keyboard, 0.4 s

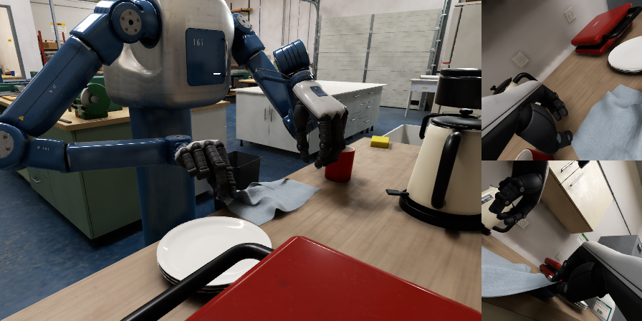R -35 298 633, 39 56 -73, 31 -83 -48, 0, tips 21 58 177, 36 71 179, 8 70 176, -14 61 79, -31 60 72. L 191 241 731, 2 100 -2, -54 3 84, 35, tips 21 -38 177, 34 -95 178, 9 -95 178, -14 -57 94, -30 -55 84. Camera 344, 0 32 95, 100 0 0

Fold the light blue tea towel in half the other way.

R> a1 r1 w1 L> r1
